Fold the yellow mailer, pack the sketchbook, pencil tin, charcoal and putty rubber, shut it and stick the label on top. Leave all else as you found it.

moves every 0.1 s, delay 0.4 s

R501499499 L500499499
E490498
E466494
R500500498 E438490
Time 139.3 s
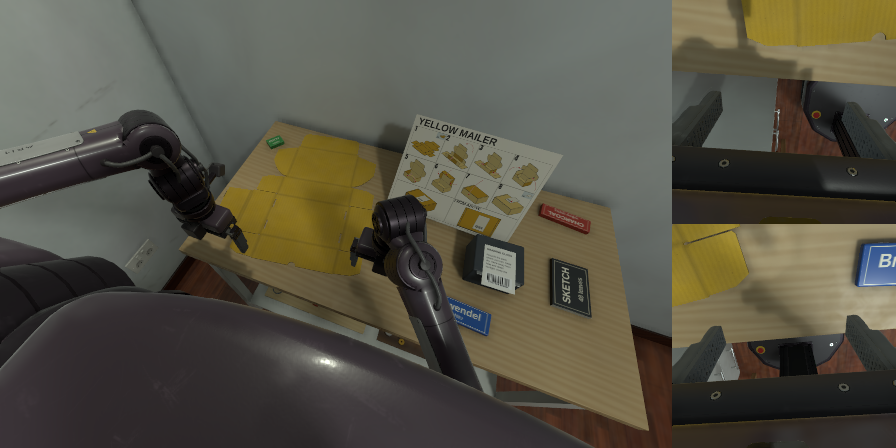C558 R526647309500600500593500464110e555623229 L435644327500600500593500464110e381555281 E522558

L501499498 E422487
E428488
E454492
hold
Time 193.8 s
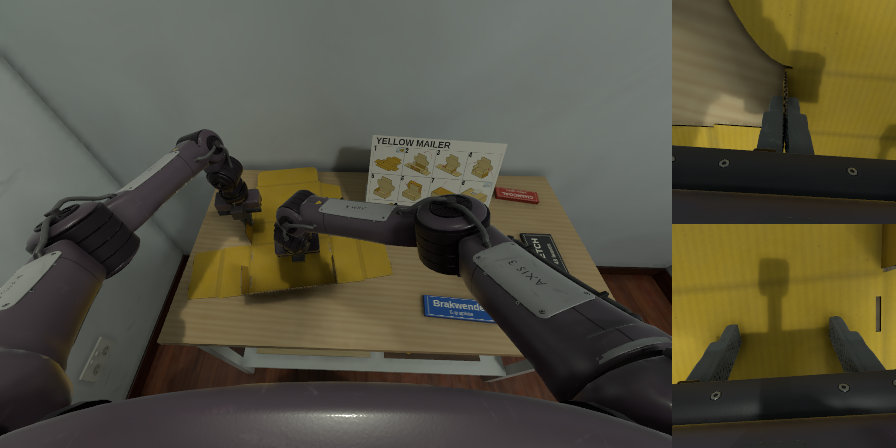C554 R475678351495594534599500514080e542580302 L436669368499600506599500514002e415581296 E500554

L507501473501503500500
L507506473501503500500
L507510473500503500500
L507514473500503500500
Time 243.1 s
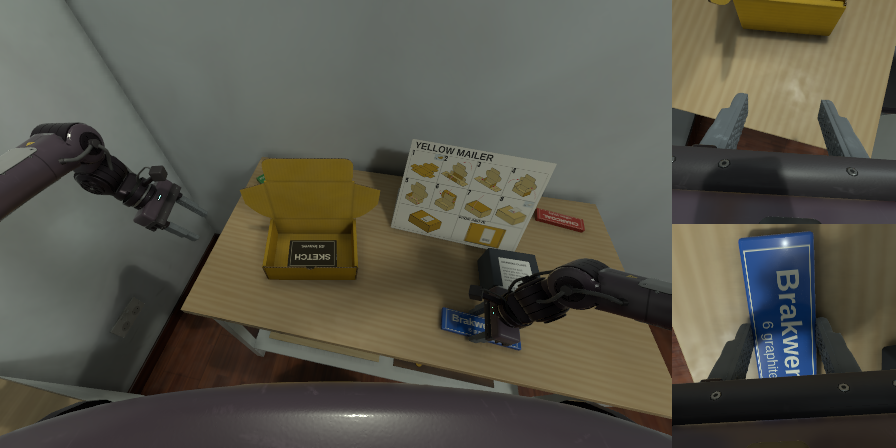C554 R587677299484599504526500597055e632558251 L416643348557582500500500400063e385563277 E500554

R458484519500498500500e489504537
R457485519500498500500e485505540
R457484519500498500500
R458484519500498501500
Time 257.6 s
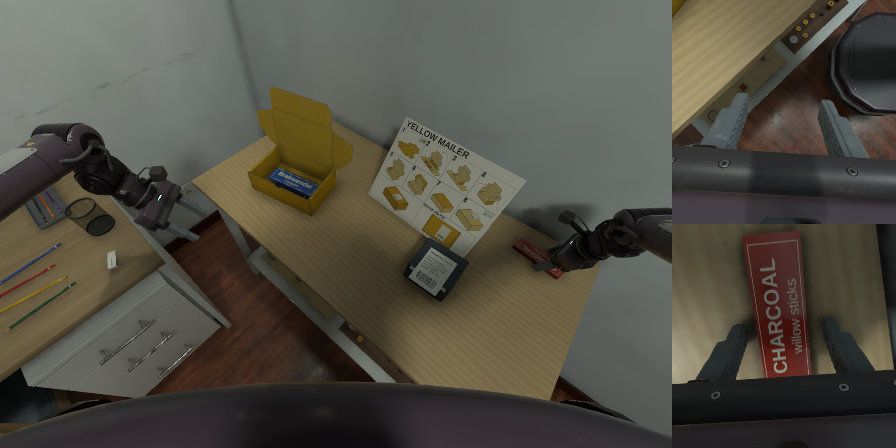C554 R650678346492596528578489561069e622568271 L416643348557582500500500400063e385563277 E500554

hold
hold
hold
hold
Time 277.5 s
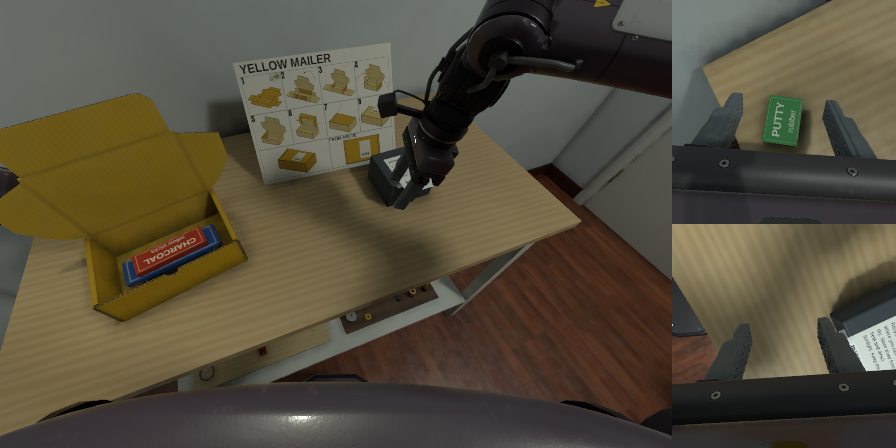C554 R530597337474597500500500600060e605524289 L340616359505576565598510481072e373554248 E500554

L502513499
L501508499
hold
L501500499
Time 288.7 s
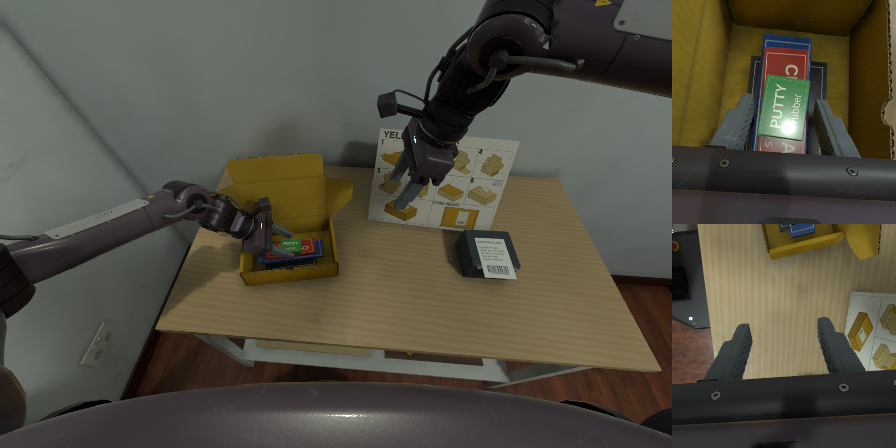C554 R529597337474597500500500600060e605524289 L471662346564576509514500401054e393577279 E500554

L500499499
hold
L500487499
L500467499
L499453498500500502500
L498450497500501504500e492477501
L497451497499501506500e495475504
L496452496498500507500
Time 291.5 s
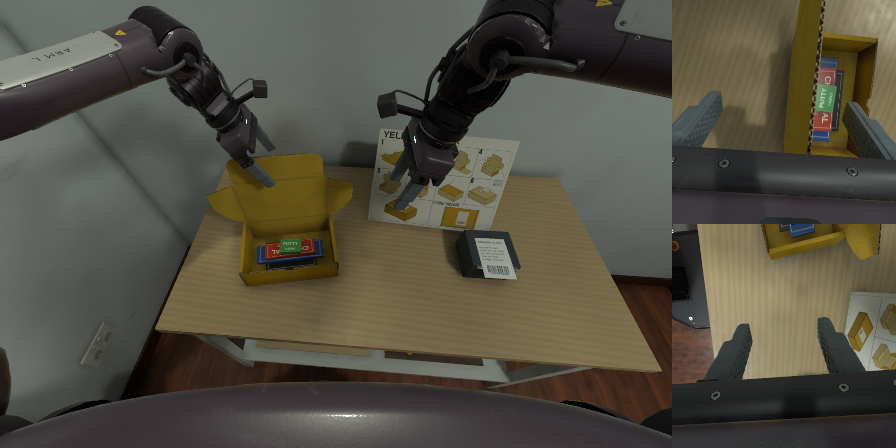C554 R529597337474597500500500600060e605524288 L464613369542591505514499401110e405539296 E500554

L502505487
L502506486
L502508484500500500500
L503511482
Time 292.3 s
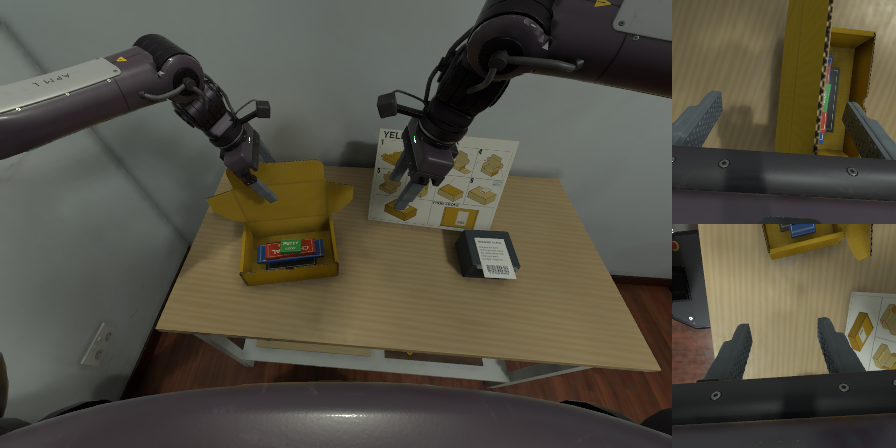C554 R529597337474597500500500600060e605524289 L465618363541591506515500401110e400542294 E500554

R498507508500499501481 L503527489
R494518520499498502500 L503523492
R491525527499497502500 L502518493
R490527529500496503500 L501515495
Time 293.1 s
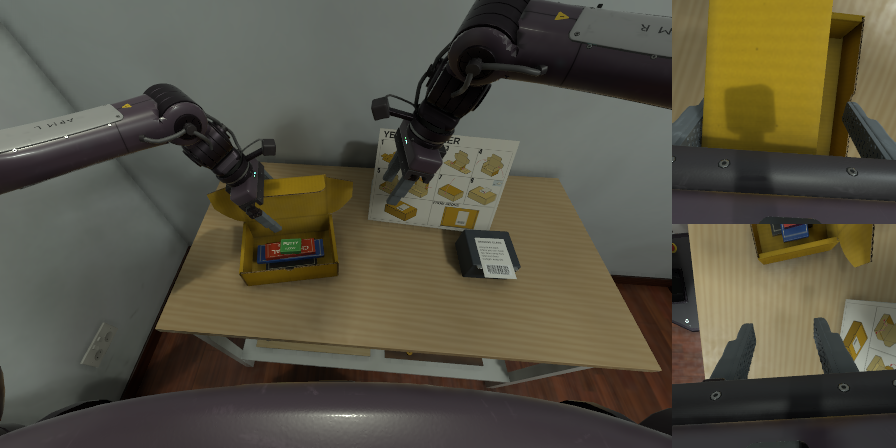C554 R528602343472596498498501600053e600527294 L466630352541591506515500401110e395549289 E500554

R489527527500497503500 L462477501
R487527525500496503500 L457484501e490491488
R483527520501497503500 L455494501500500500460e493492490
R479526512 L455503503500500501460e496497494
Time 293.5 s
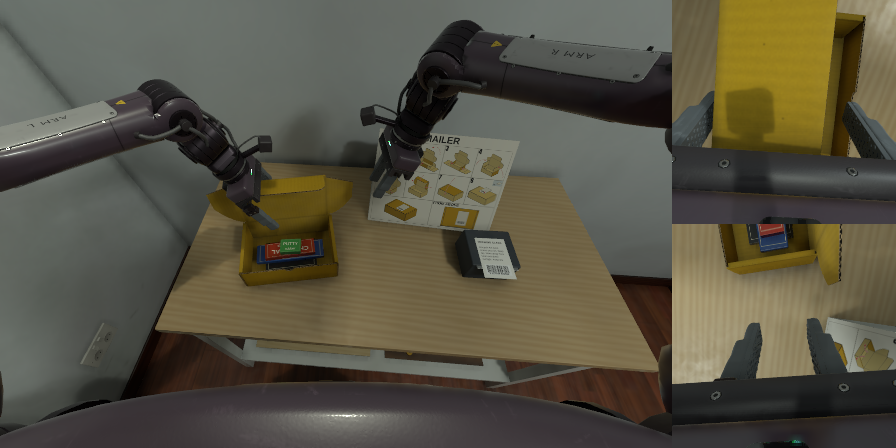C554 R523615356468595495492502600041e589533302 L465628353541591506514500401110e393547288 E500554

R483520505 L457511505499500502460
R493509501 L459517507498500503500
R500501499500500500500 L467523507498500503500
L479528506499500503500
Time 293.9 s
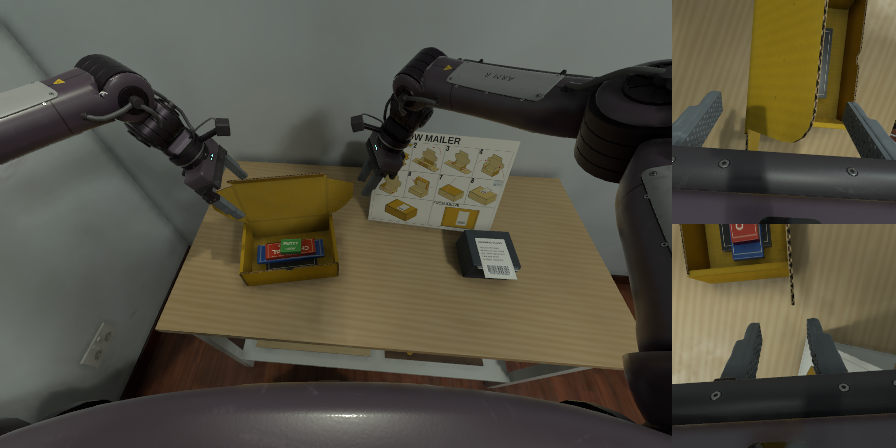C554 R518627369464593492486503599041e575542308 L448620354542591506514500401110e388543281 E500554

L490524504500500502460
L497510501500500501460
L500501499500500501467
hold
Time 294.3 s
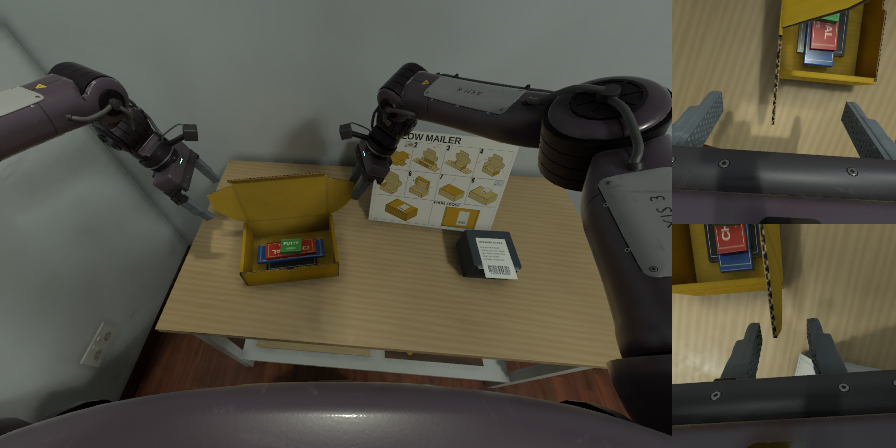C554 R512634371464593492486503599041e570545309 L427628357539592504514498401102e389544282 E500554

hold
hold
hold
hold
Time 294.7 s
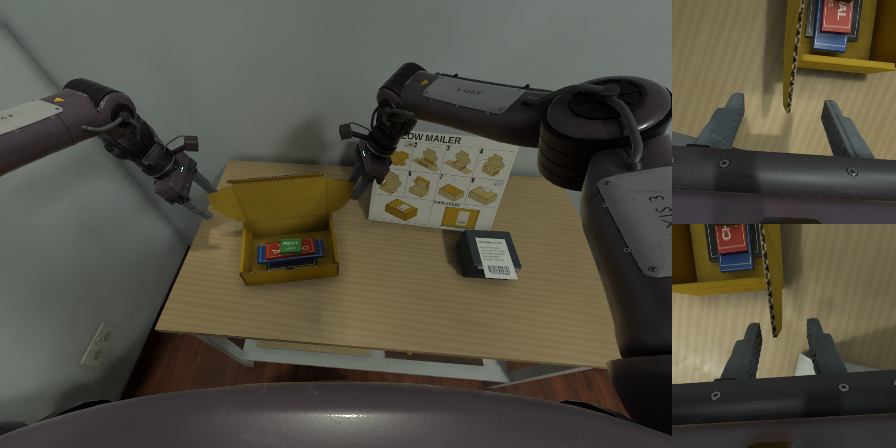C555 R512634371464593492486503599041e570545309 L424634358538593503514497401070e390547284 E500554

hold
hold
R502499497 L502498497
hold
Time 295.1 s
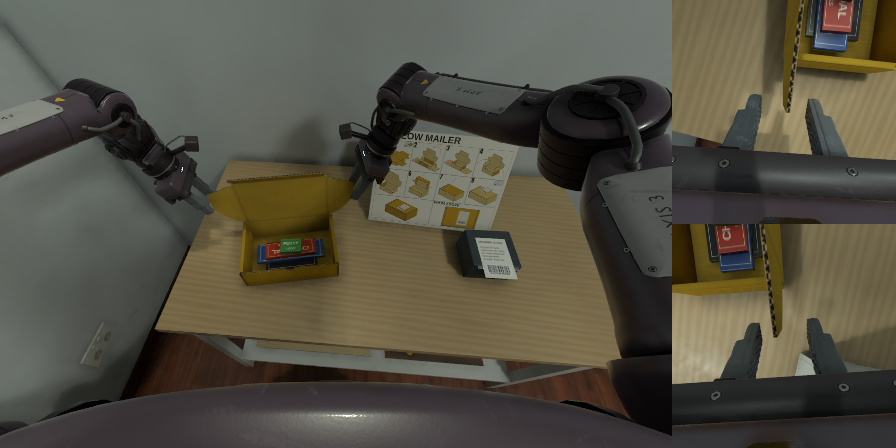C555 R512634371464593492486503599041e570545309 L424634359537593503514497401040e390547284 E500554

hold
L501499499
R501500499
R500501498500500500490 L502500499500500500490
R496504497499500500500 L506504500499500500500
R492507496498501500480 L510507501498501500480
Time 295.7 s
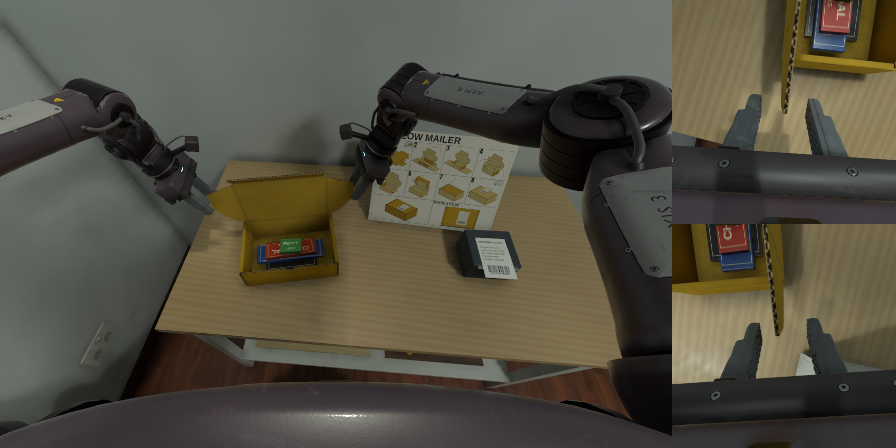C554 R512634371464593492486503599041e570545309 L424634358537593503514497401040e390547284 E500554

R494507497 L509507501
R497504498 L505504500500500500500
R500501498
R501500497
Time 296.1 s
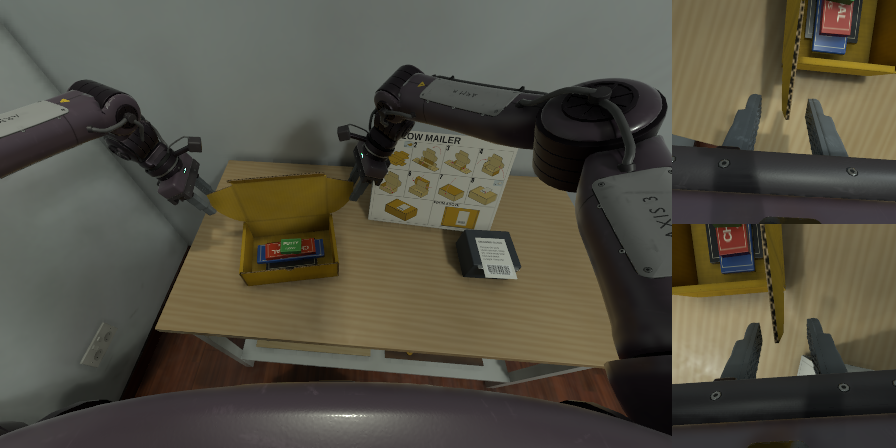C554 R511635371464593492486503599041e569546310 L425635359537593502514497401040e391547285 E500554

hold
R501499498500500500480 L501499498500500500480
hold
hold
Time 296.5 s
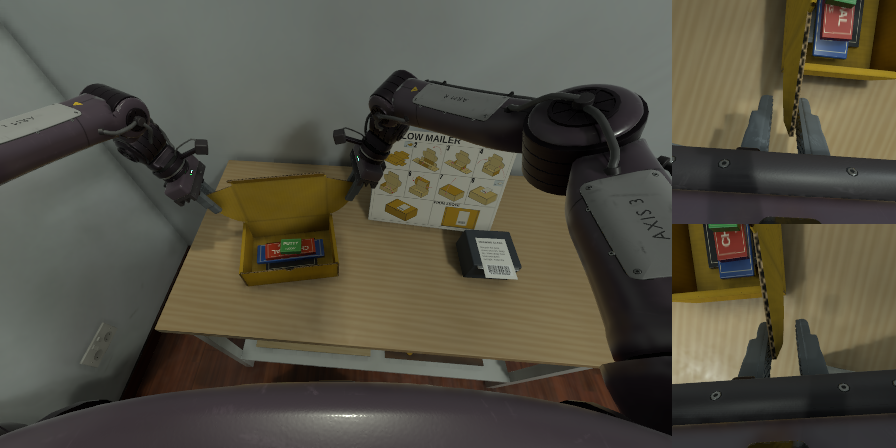C555 R509637370464593491487505599021e566548310 L427637359538593501513495401020e393548286 E500554

hold
hold
hold
R501500497500501500500 L502499498501499500500
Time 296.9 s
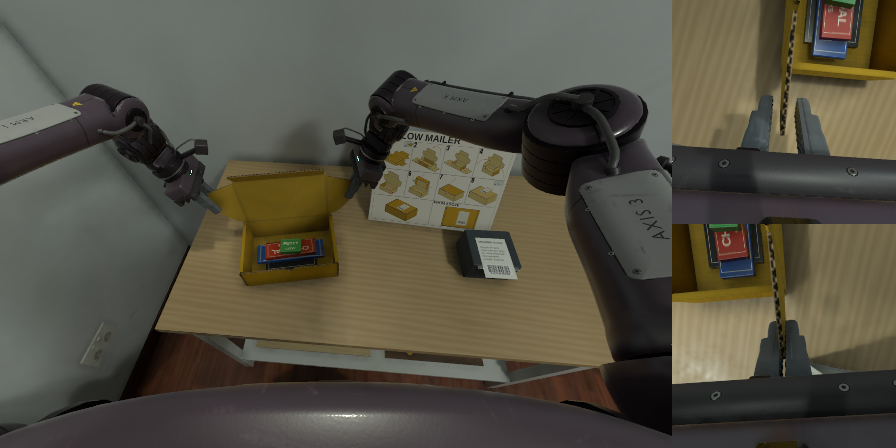C555 R509637370464593491487505599003e566548310 L427637359538593501513495401013e393548286 E500554

R502500492502508500500e517499499 L503499493503492501500
R502500488504515501500e533499494 L503499489504485501500
R501500487503517501500e529506494 L504499488503483501500
R500500488501518501500e521507495 L505499490501482500500
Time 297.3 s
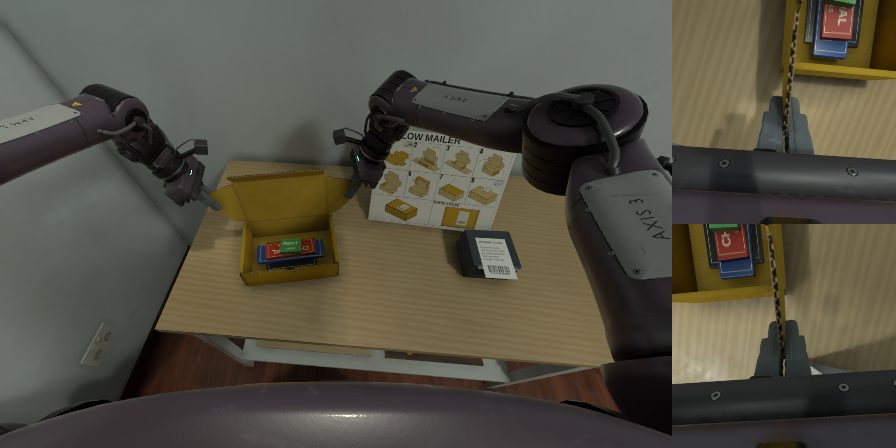C555 R509637370464593491487505599002e566548310 L427637359538593501514496401002e393548286 E500554

R499500490500518501500e516507496 L505499492500482499500
R499499491499518501500 L505499492500482499500
R498499491499518501500 L506499492500482499500
R497499490500517501500 L506499492500482499500
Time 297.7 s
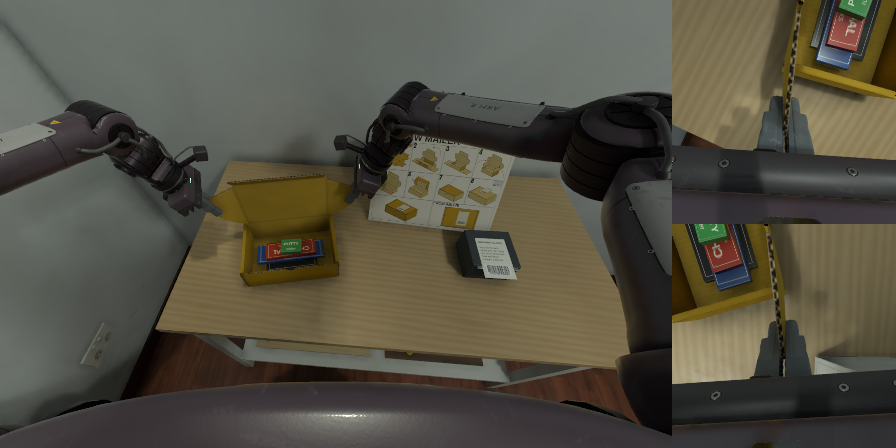C554 R509638367463593502505500600002e578548308 L428638356535593512532500405002e385550278 E500554

R497499490500517501500 L507499492500483499500
R496499491499518501500 L507499492499483500500
R495499492499518501500 L508499493499482500500
R495499492500517501500 L508499494500482500500
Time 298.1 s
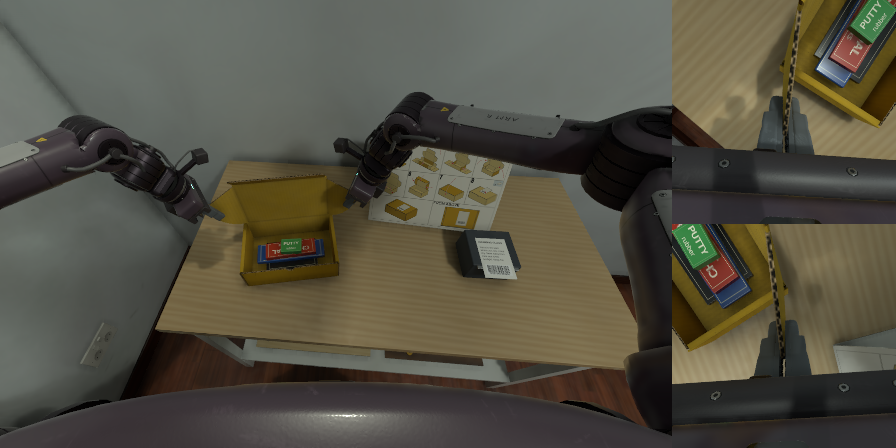C554 R508638363466593514536499593002e586550306 L430638352530593523560501420002e381551271 E500554

R495499492500517501500e495502502 L508499494500483500500e501498503
R494499493500517500500 L509499494500483500500
R494499493500518500500 L509499495500483500500
R494499493500518500500 L510499495500483500500
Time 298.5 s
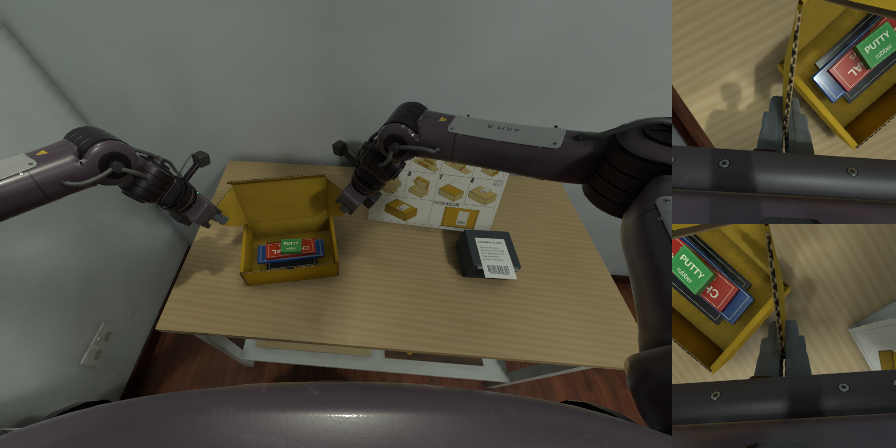C554 R506638360471593523561500579002e588553305 L432638350522593530580500440002e379553268 E500554

R493499494500517500500 L510499496500483500500
R493499495500517500500 L510499496500483500500
R492499495500517500500 L510499497500483500500
R492500495500517500500 L510500497500483500500
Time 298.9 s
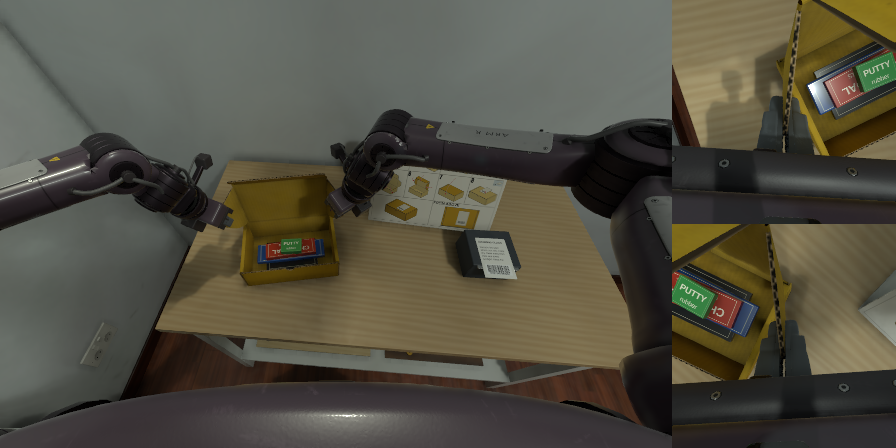C554 R504637357477593530578500562002e585554306 L435637348514593535592500461002e380552268 E500554

R493501494502516501500e482502504 L510501496501484500500
R494503492503515501500 L510503494503485500500
R495506490504513501500 L509506492504487500500
R496508489505510502500 L508508490505489499500
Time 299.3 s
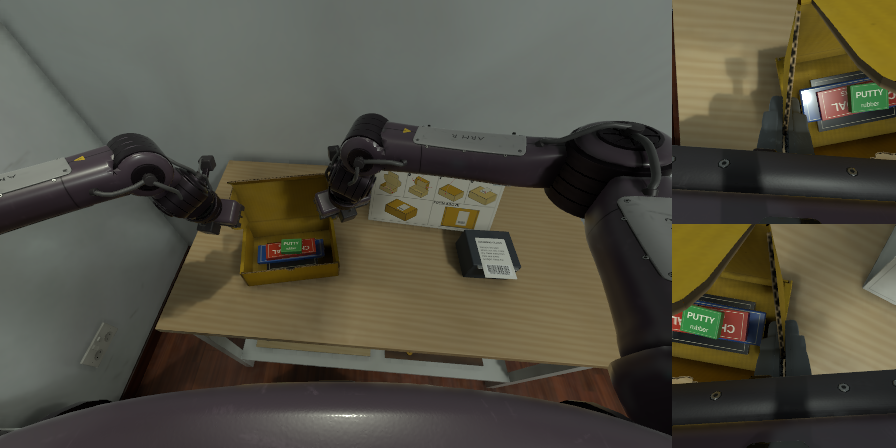C554 R501637355486593535592500538002e579556308 L439637347504593538599500488002e382553273 E500554

R498512488505506502500 L506512489505493499500
R500515487504503502500 L505515488504498499500
R501518487504501502500e506516497 L504518487504500499500
R502521487504499501500e508523494 L503521488504501499500
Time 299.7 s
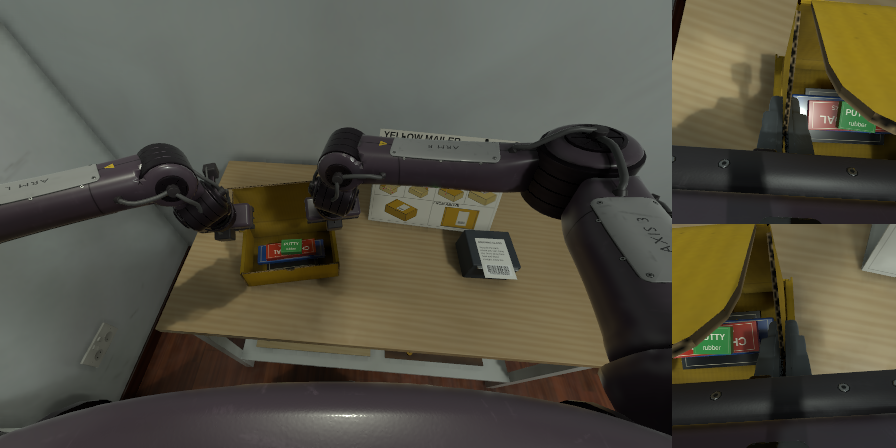C554 R497639352494589545599500513002e573558309 L443639345493589545599500514002e385555278 E500554

R502521489503499501500e510525493 L502521490503502500500
R502519491501499501500e508523492 L502519493502502499500
R502515494499499500500e506514495 L501515495499502499500
Re503506498
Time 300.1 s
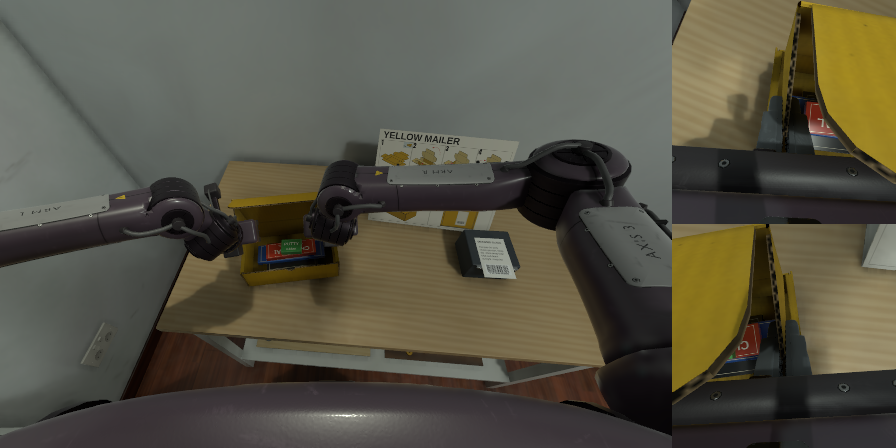C554 R497643350494582557600502508003e573562309 L444643342490582557598498520003e384559277 E500554

hold
hold
R500500500500500500500
hold
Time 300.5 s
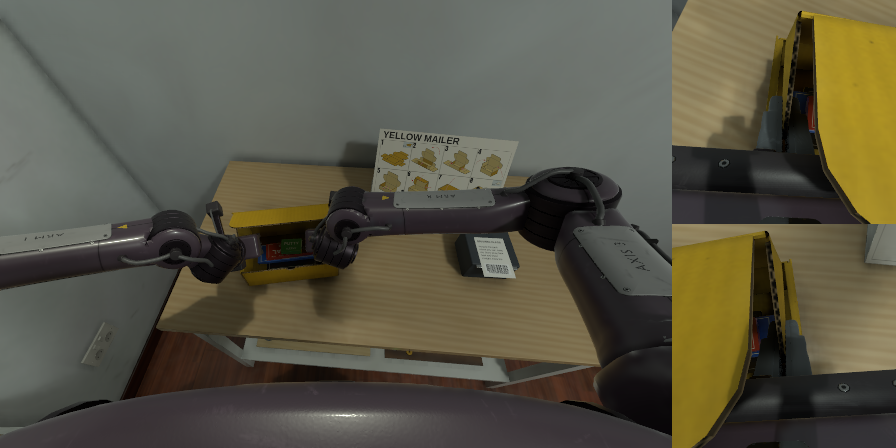C554 R497647348493577563600503508003e576571307 L444647340490577563598497519003e382561274 E500554

hold
hold
hold
R501500500500500500520
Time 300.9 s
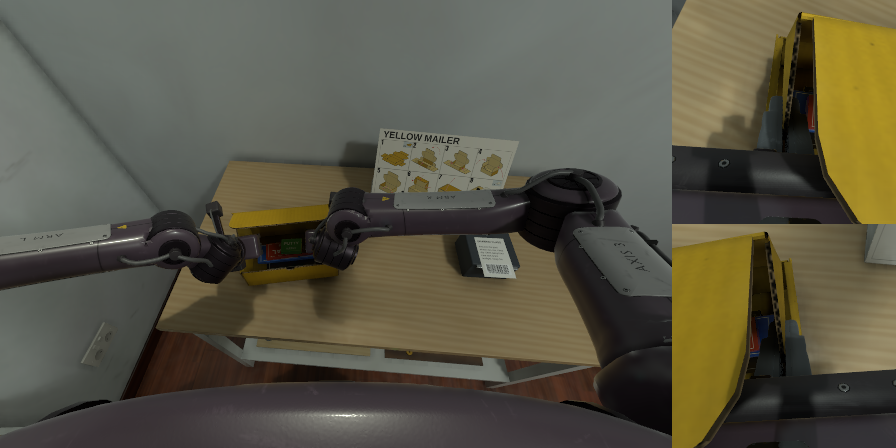C554 R497647347493577563600503508002e576571307 L444647340490578562598497519002e382561273 E500554

hold
hold
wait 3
R501500496498499500500
R502501483496498500500e505513493
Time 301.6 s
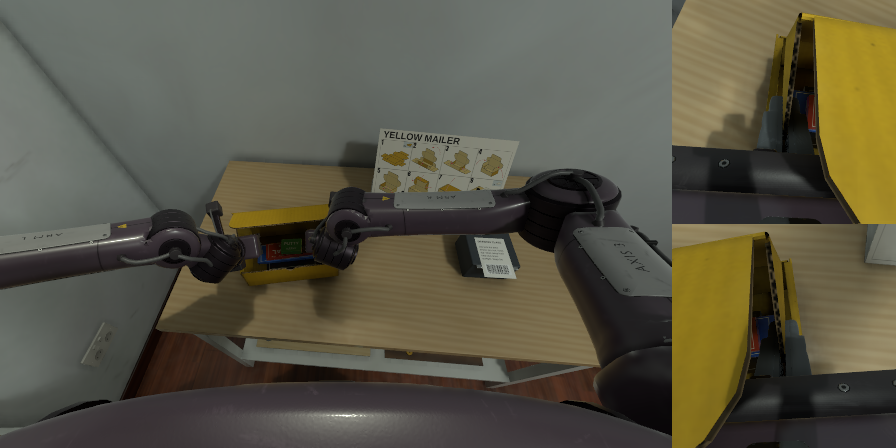C554 R497647347493577563600503508008e576571306 L445647340490578562598497519002e382561273 E500554

R503502474497499500500e508524489
R506499476e508524488
R510495485500499500500e514518487
R523493495500493500500e536499485
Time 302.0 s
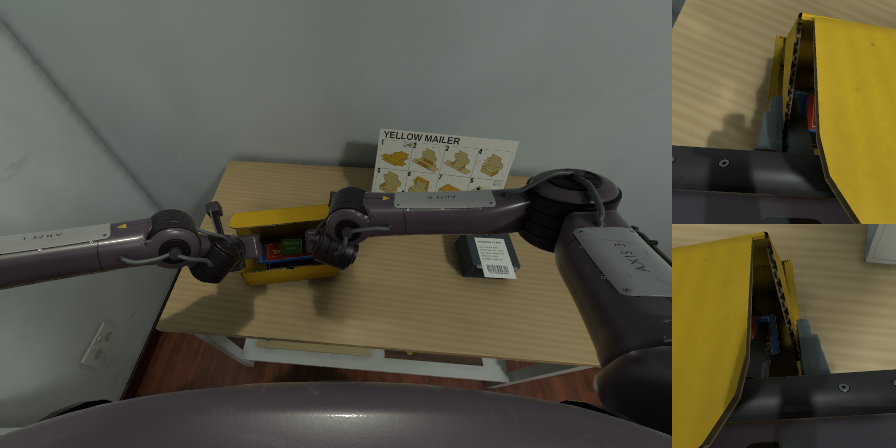C554 R497648347493578562600503508022e577571306 L445647340490578562598497519002e382561273 E500554

R534491503500487499478
R529485505502484500500
R517478503503483500500
R507473502503482500500
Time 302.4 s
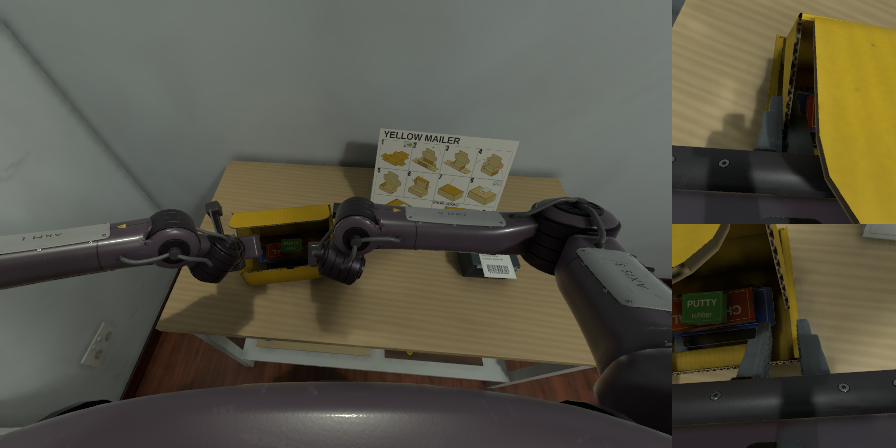C554 R499647338492580560599503510022e582581301 L445647340491578562598497519002e382561273 E500554

R501471502503482500500
R500471502504483500500e518479489
R500471502504483500500
R500471501504482499500
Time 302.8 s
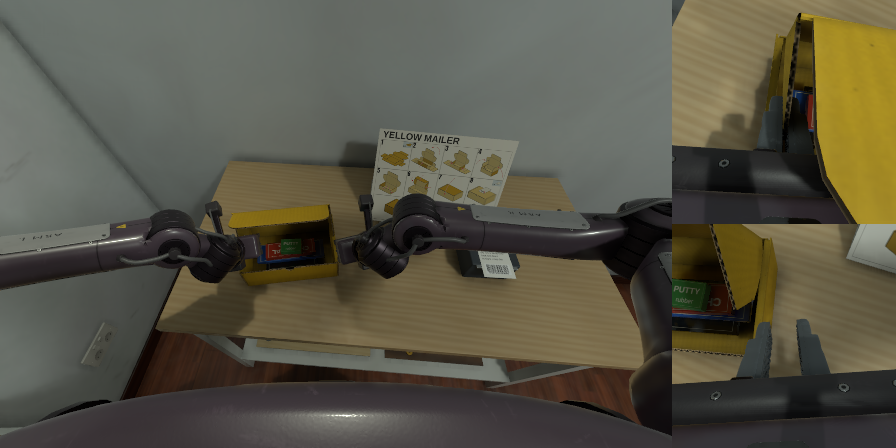C554 R510642338481579559596502529022e602571294 L444647340490578562598497519002e382561273 E500554

R499472501504482499500
R493474502503483500500
R486478504503483500500
R475483508504483499500
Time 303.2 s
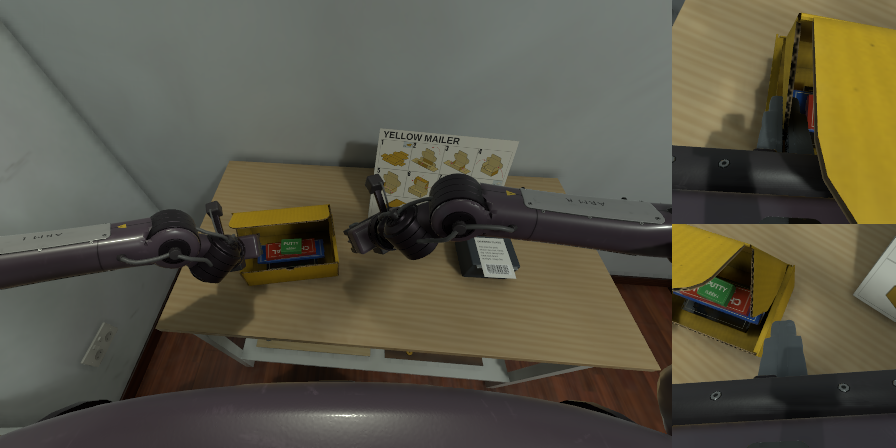C554 R511627340463575555582499557000e611561289 L444647340490578562598497519002e382561273 E500554

R465488510505483499500e481496521
R459493510505483499500e474496525
R456497509504483499500
R456505504503482500500
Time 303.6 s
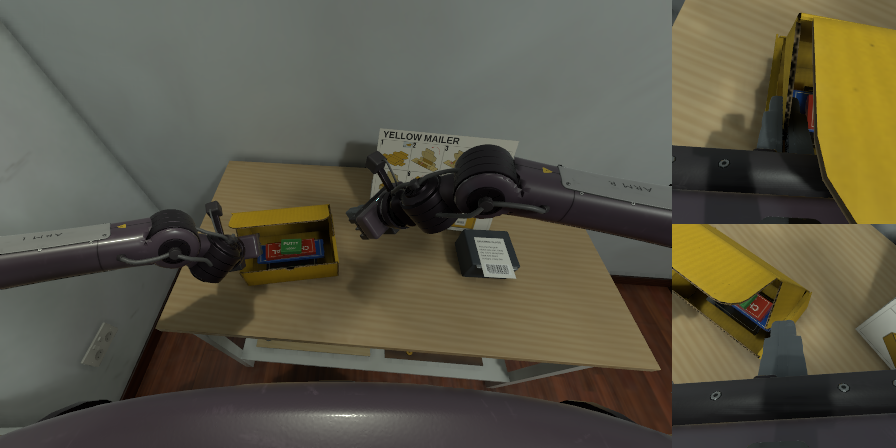C554 R508616341450573547564494577000e614557286 L444647340490578562598497519002e382561273 E500554

R461511500502484501500
R479514499501491500500
R495512499
R501507498
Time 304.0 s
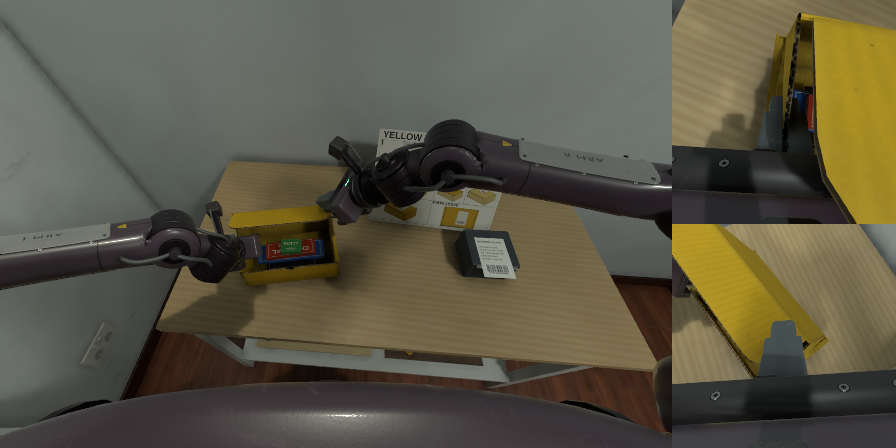C554 R490613345440571537541487590000e603555296 L444647340490578562598497519002e382561273 E500554

hold
hold
L500500500500500500500
hold
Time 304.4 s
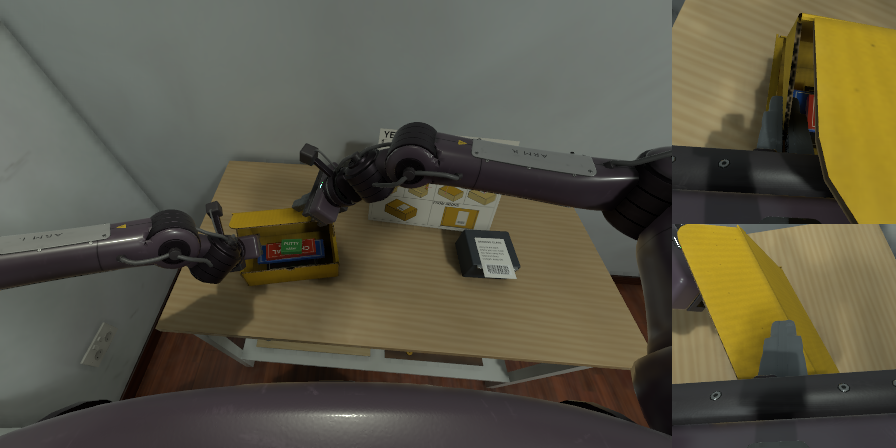C554 R480617345435570529527486595000e596559301 L445647340491578562598497519002e382561273 E500554

R502503500
hold
hold
L501500499500500500520
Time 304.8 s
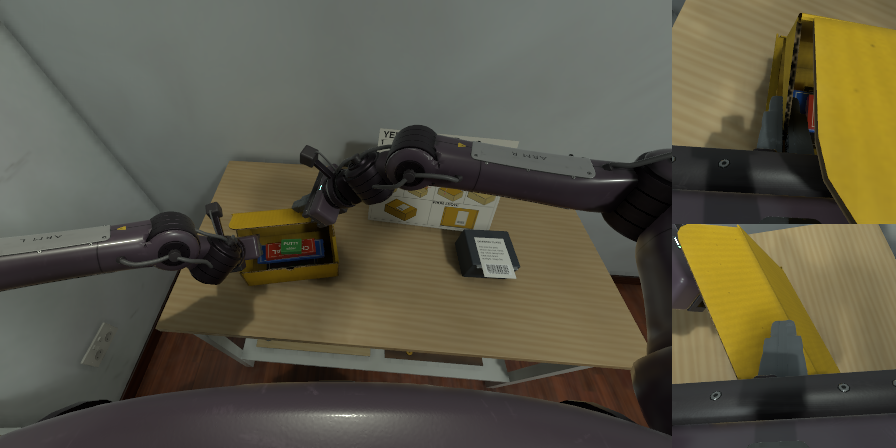C554 R479618345434570529526486595000e596559301 L444648340490577563598497519002e382561272 E500554

hold
hold
hold
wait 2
L501499493497501500500
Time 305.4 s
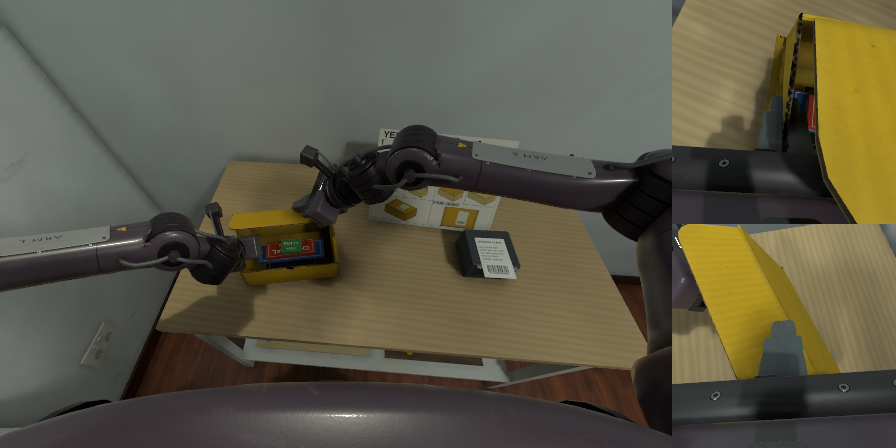C554 R480618345434570529526486595000e596559301 L444648340490577563598497519006e382561272 E500554

L503500480496501500500
R501504498500498500500 L504499474
R500504495500494500500 L501497477
R499503494500490500500 L491496484500503500500
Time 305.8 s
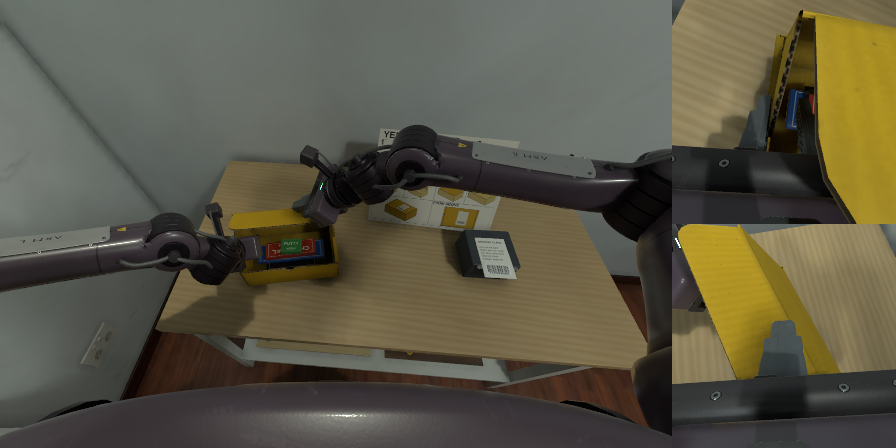C554 R480618345434570529526486595000e596559301 L445648339490577563598497519022e382561272 E500554

R500502495500488500500 L475495490500509500500
R501501495500488499500 L468495494499514500478
R502501496500489499500 L475496496498516502500
R503501497500489500500 L486498498496516504500
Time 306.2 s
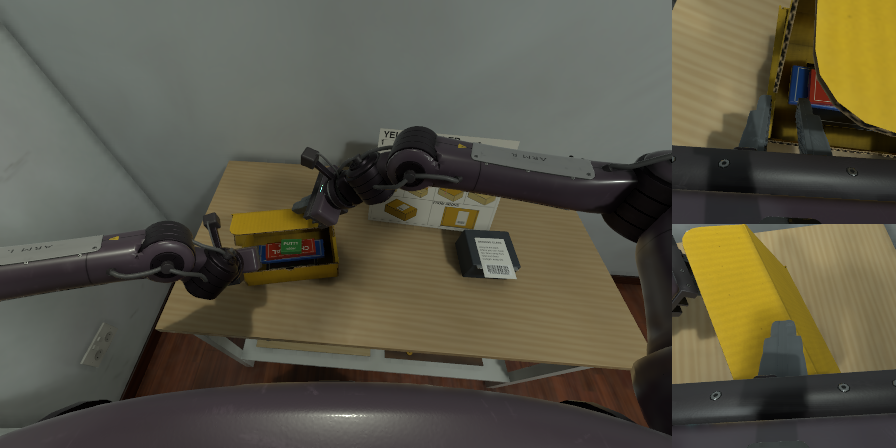C554 R479619344433570525522486597000e596559300 L445647330491579560598497518022e380561269 E500554

R504501498500488500500 L494500501495516504500
R505504496500489500500 L499501501494515505500
R504508490500493499500 L500501501494515505500
R504512483500496499500 L500500502494516504500
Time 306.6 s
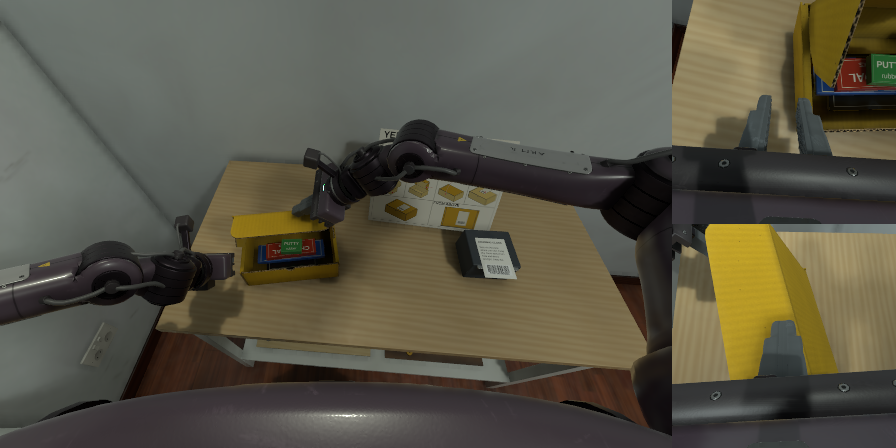C554 R479619342430570514506486599000e596558301 L435646327500580559600498503022e373555249 E500554

R504516479 L500500503496516503500
R504521477e506508495 L501500506497517502500
R504525477 L501500508498517501500
R503528479 L501501509498517500500
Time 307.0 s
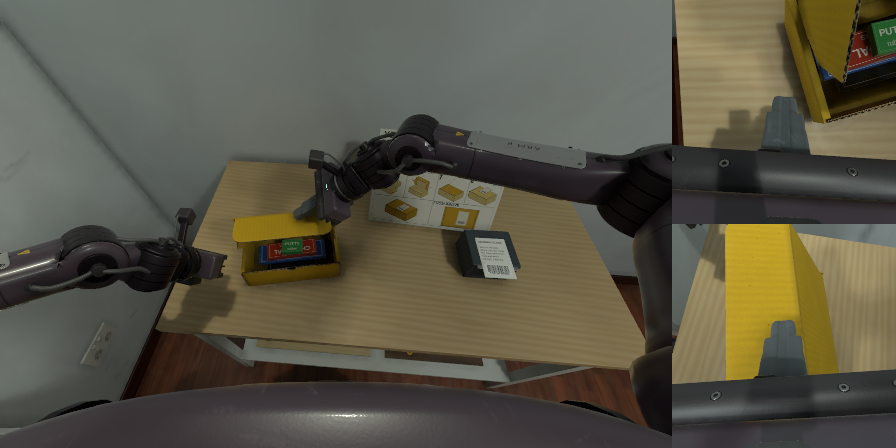C554 R480620341428570502490486598000e595558301 L433646328508585552598504478000e373554248 E500554

R503530481 L502501509498517500500
R503530485 L501500510499517500500
R502528488 L501500509499518500500e504497516
R502515493 L501501508498517500500
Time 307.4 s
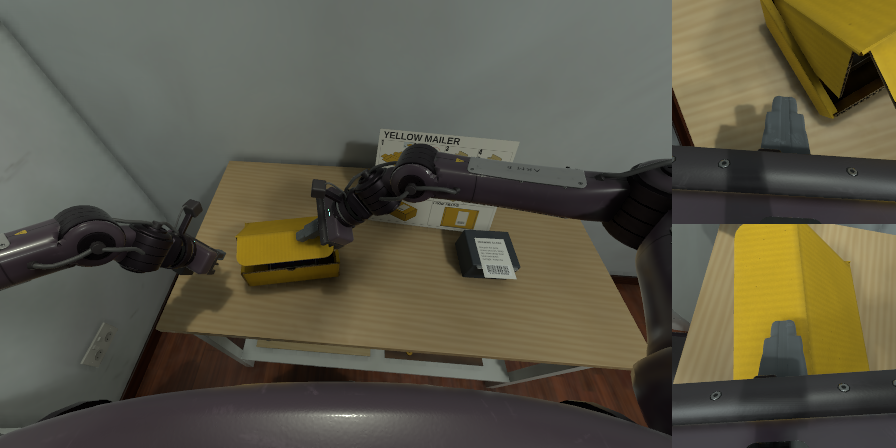C554 R481630331429570501487486598000e597562299 L432647331518589542587505451000e373554251 E500554

R501493499 L501500509498517501500
R500475504e500486504 L501500508498517501500
R498466504e500482505 L501500509499517500500
R490464500e495484507 L500500509499517500500
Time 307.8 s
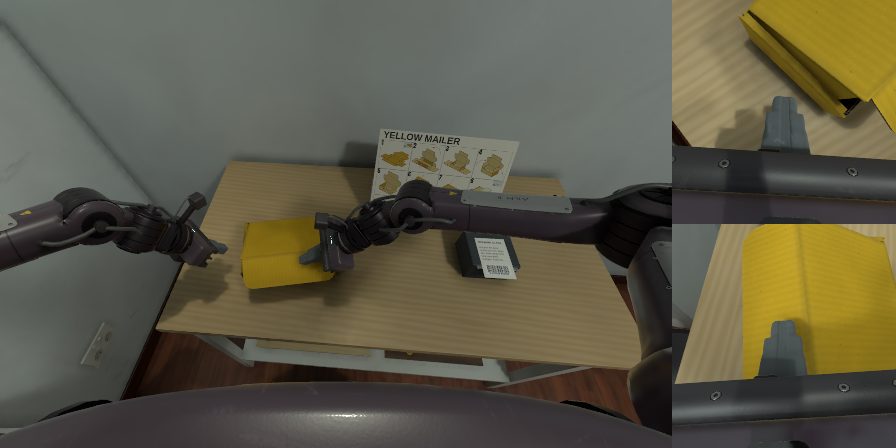C554 R482642325429570501487486598000e598569297 L432648335528590535573504432000e374554255 E500554

R476464496 L500500508498518500500
R464471491 L500501508498518500500
R458483486 L500501508498517501500
R465491485 L501500511499517500500
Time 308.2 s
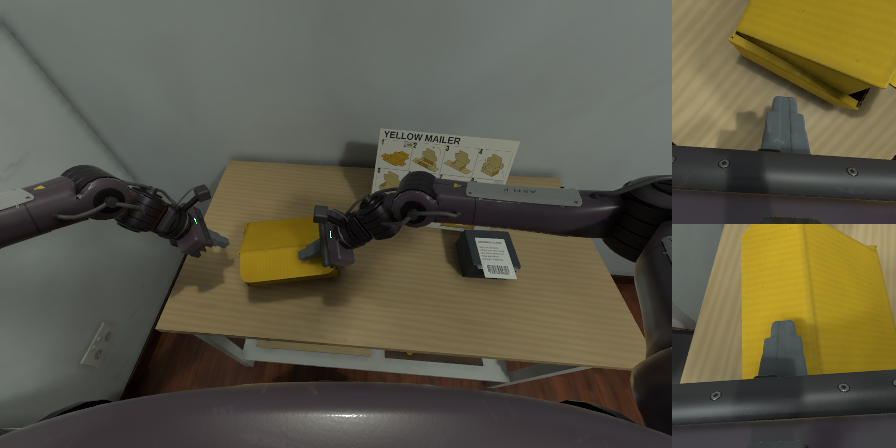C554 R482635325429570501487486598000e599565298 L433648340536591522549502413000e377553263 E500554

R483496491 L503498518499517499500
L506495525500516498500
R503499499 L510493533501516496500
L512494535501517495500
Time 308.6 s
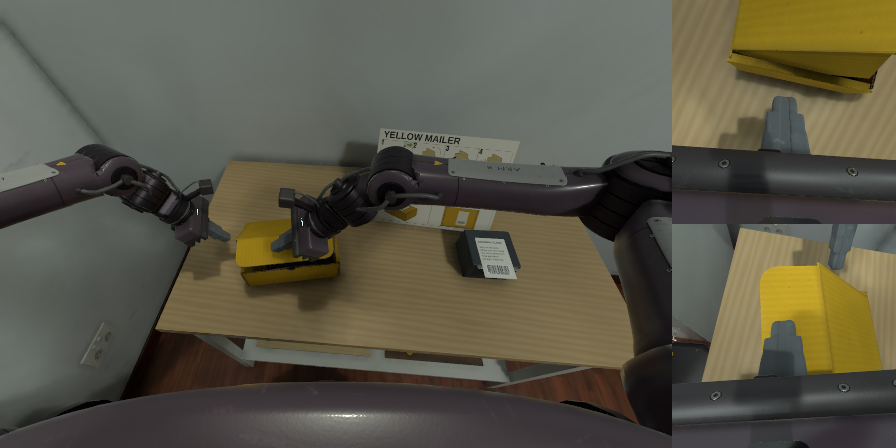C554 R470624322429570501487486598000e589562303 L432648343540591510526499404000e382552273 E500554

L515497533501516495500
L520502527501512496500
L529509518501506498500
L536516508501502500500
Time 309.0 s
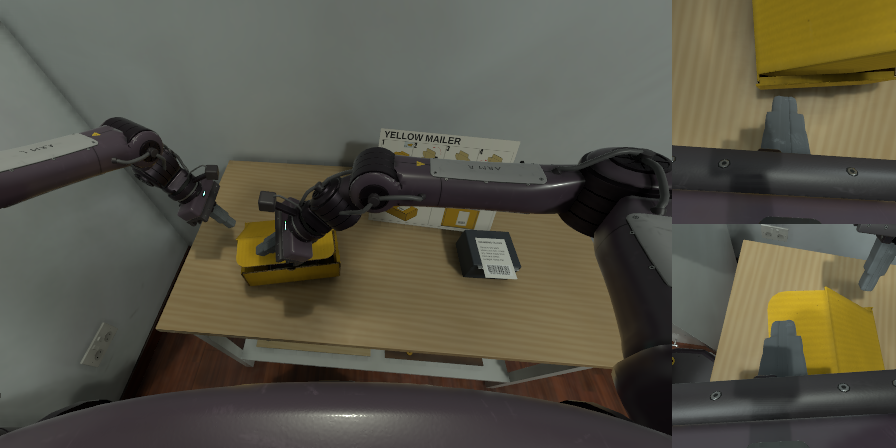C554 R463623320429570501487486598000e586562305 L434647355545589497497498400000e394552288 E500554

L539521501
L536520498
L529514494
L519506494
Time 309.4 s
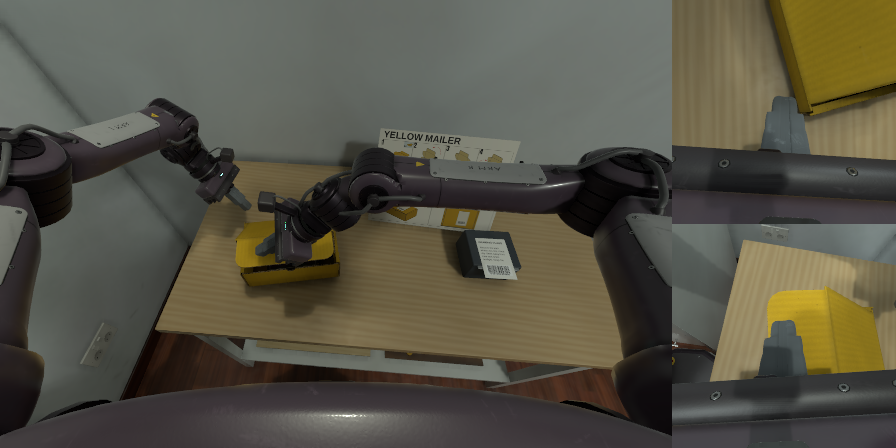C555 R463623319429570501487486598000e585562304 L443649367549586489478500402000e415555302 E500554

L508501495
hold
L500499498
hold
